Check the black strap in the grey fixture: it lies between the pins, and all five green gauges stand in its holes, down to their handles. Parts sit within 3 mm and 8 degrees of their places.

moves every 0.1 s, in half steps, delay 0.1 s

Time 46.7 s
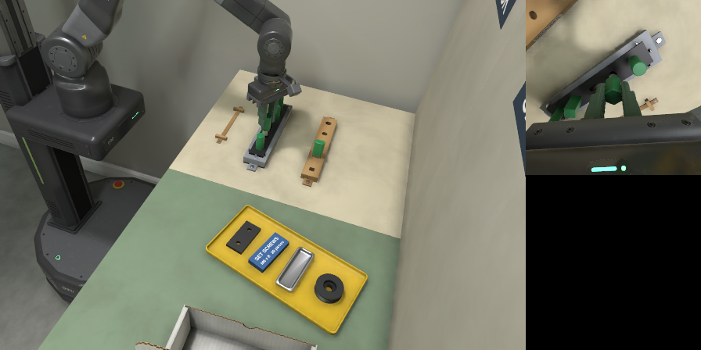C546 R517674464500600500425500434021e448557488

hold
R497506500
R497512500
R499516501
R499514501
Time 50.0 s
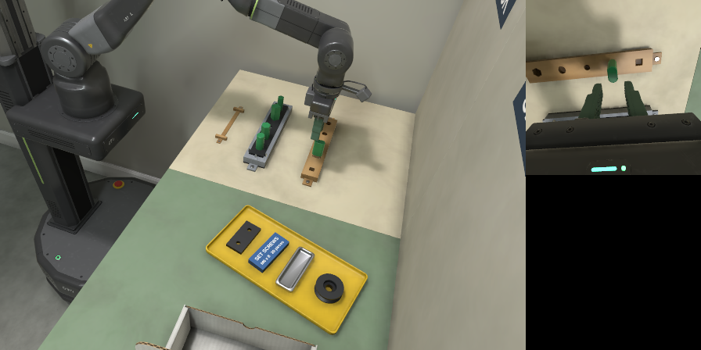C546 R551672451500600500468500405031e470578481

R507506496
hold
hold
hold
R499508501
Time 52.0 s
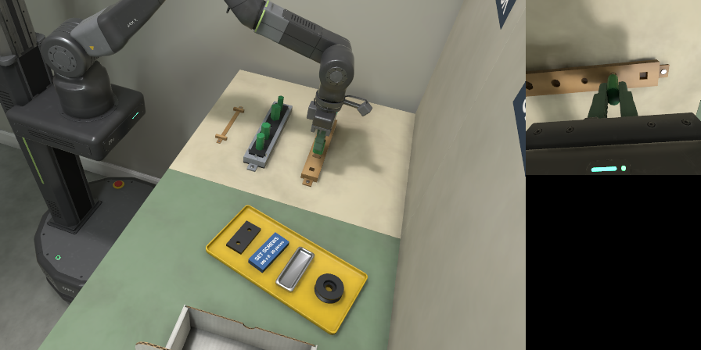C546 R552678451500600500468500405014e471580481

R481460513500526500500
R480480514500534500500
R479494515500536500500
R477496517500536500500
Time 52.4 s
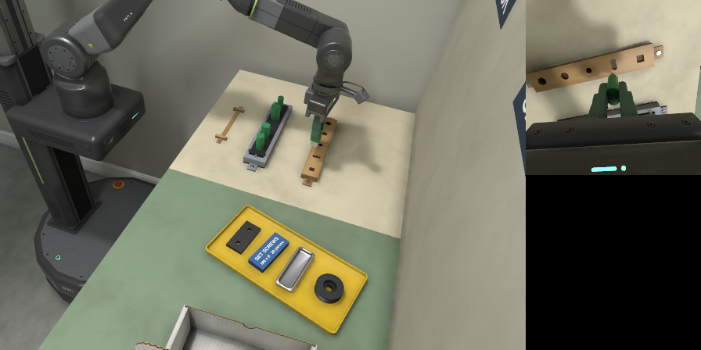C546 R548672454501600500449500414014e467574482

R477498517500538500500
R476498518501538501500
R474498517501536501500
R474498517500536500500
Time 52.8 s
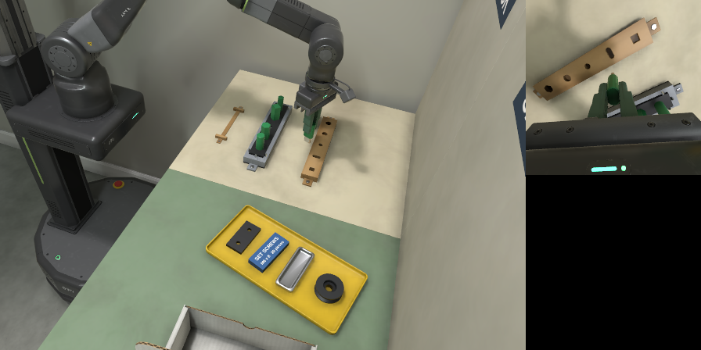C546 R543672458500600500428500431014e464571484

R474498517500538500500
R474496517500538500500
R476498518500536500500
R476498518500536500500
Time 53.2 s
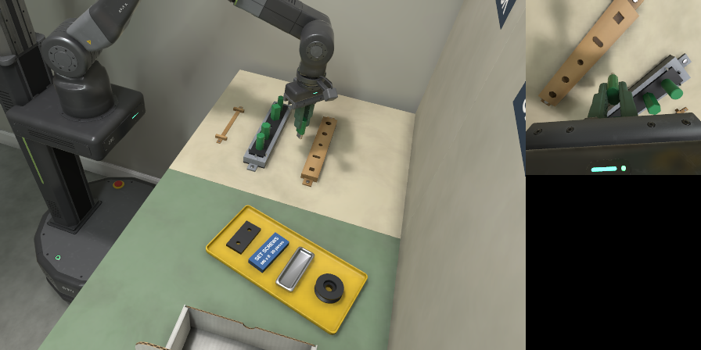C546 R538671461500600500411500454014e461567486

R476498518500536500500
R474498517500536500500
R474498517500538500500
R474498517500538500500
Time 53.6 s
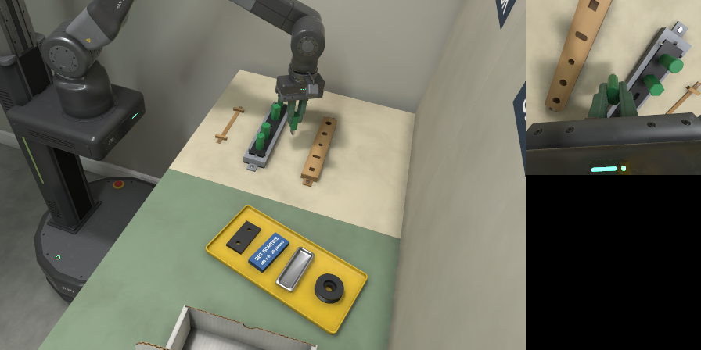C546 R533672465500600500402500479014e457564488

R476498518500536500500
R476498518500536500500
R474498517500538500500
R474498517500536500500
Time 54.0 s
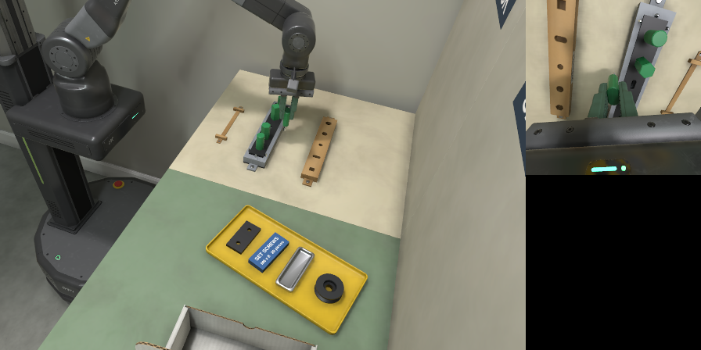C546 R528672469500600500400500507014e454561490

R473500518501534499500
R471506519500530500500
R470508521500518500500
R473510521
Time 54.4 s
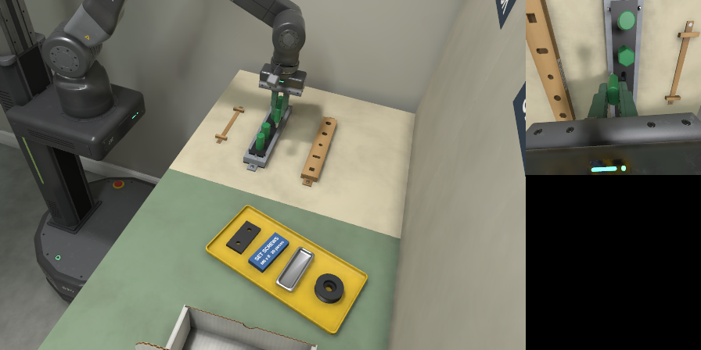C546 R523673473500600500405500530014e450558492

R481506513
hold
hold
hold
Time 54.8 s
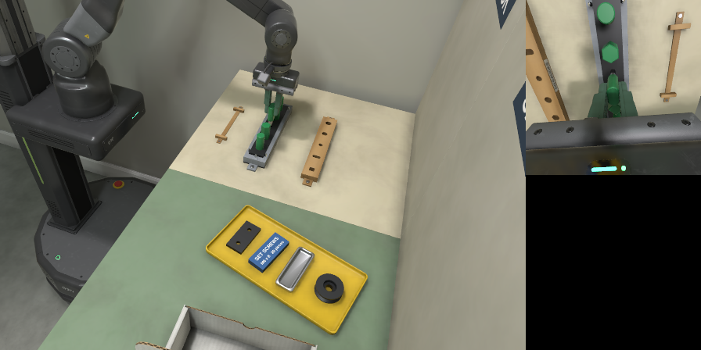C546 R520674475500600500405500531014e449558493

R497506500
R499512499
R499516499
R499514499
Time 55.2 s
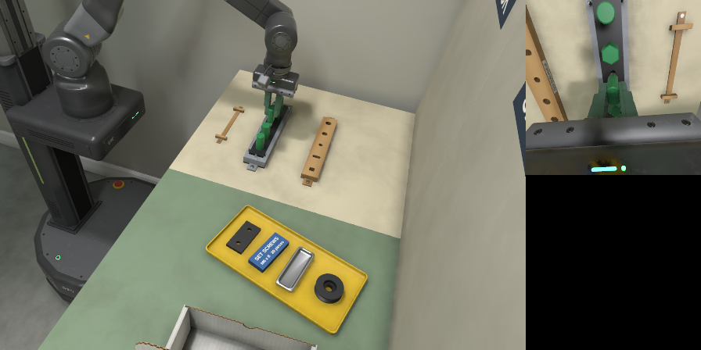C546 R520677475500600500405500531014e451559493

R497516500
R497518500
R497520500
R499518501
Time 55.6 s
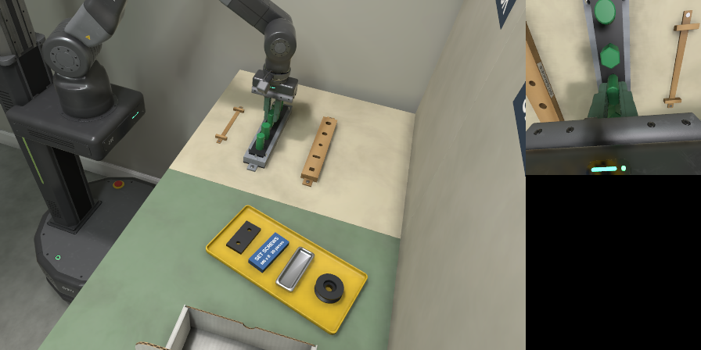C546 R520681475500600500405500531014e453560493

hold
R499502499
hold
hold
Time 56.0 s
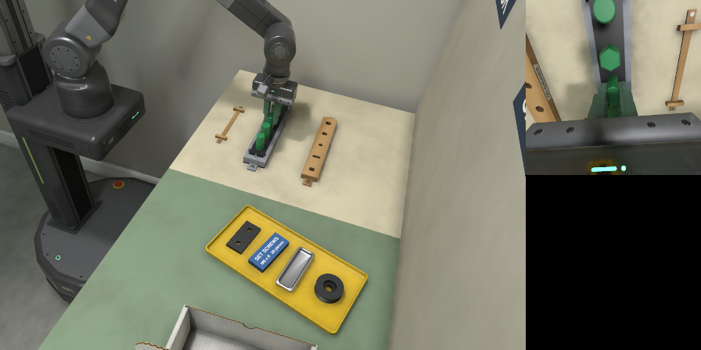C546 R520682475500600500405500531014e454561493

R497500500500500500510
hold
hold
hold
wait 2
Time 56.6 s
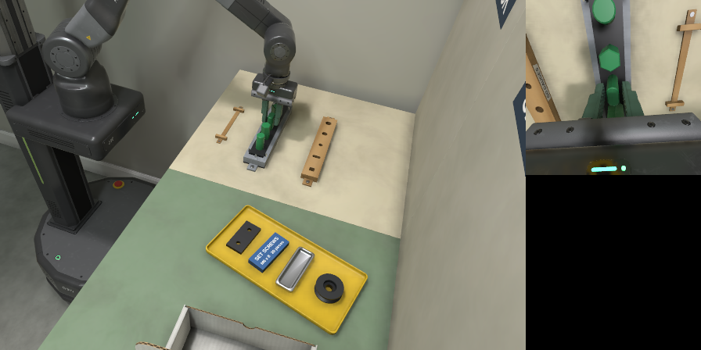C546 R520682475500600500405500531024e454561493

R500494500
R500480500
R497460500
R489428500
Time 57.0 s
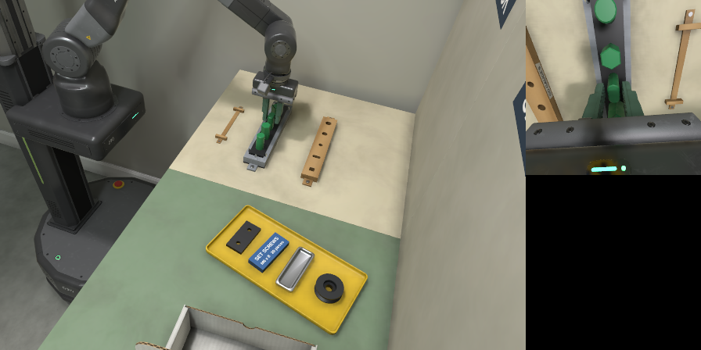C546 R520676475500600500405500531024e452559493

R477404503
R456404507
R439418509500500500540
R442442509500500500540
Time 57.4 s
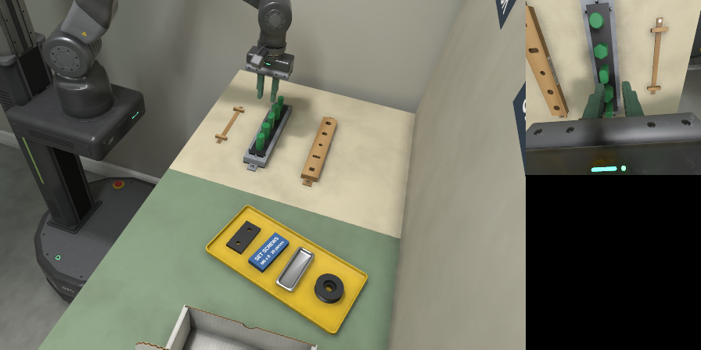C546 R511657477501600500405501531024e436550494

R458464505500500500540
R477486503500500500540
R492494500500500500540
R497500500501500501540
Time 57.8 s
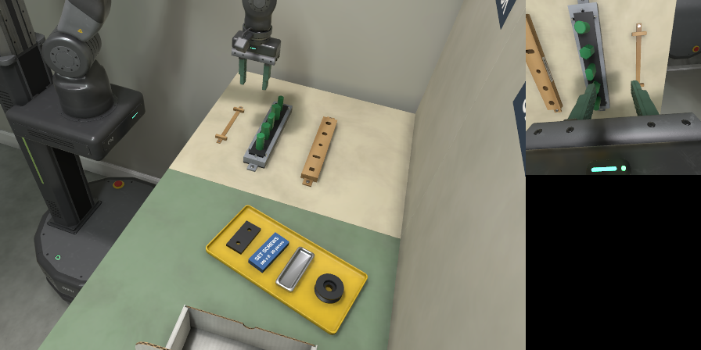C546 R506654477501600500405501531065e429547494

R500500500500500500540
R500500500500500500540
R497498500500500500540
R497498500500500500540
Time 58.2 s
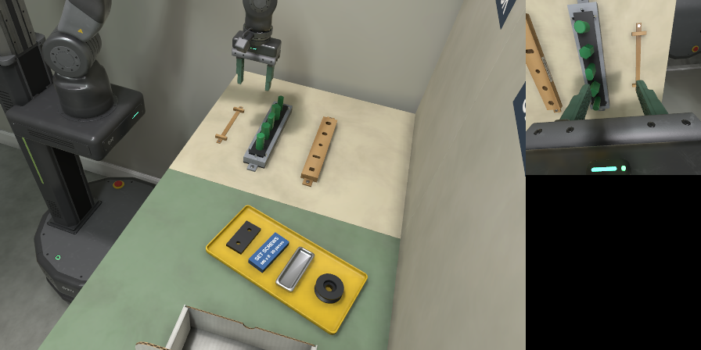C546 R507654477500600500405500531083e430547494

R497498500500500500538
hold
hold
hold
hold
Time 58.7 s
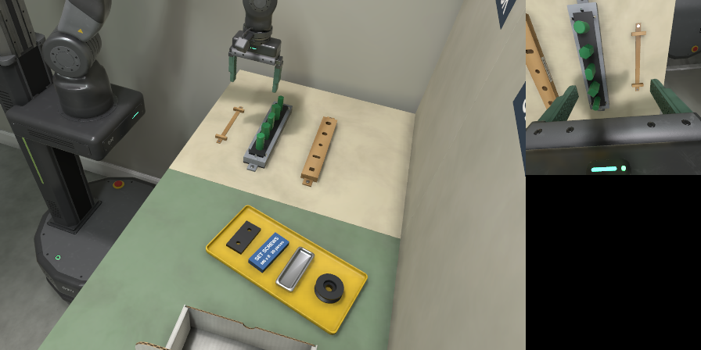C546 R507654477500600500405500531104e430547494

hold
hold
hold
hold
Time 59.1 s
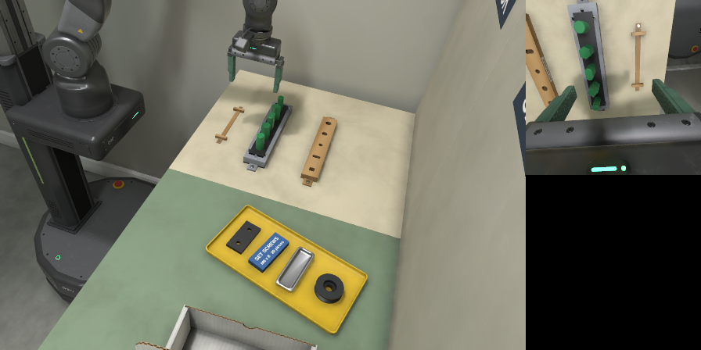C546 R507654477500600500405500531110e430547494

hold
hold
hold
hold
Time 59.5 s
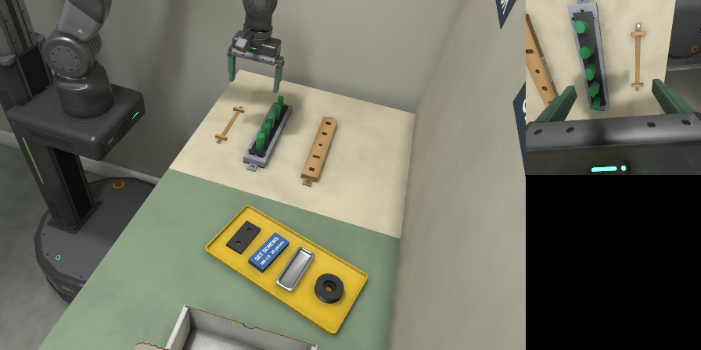C546 R507654477500600500405500531110e430547494

hold
hold
hold
hold
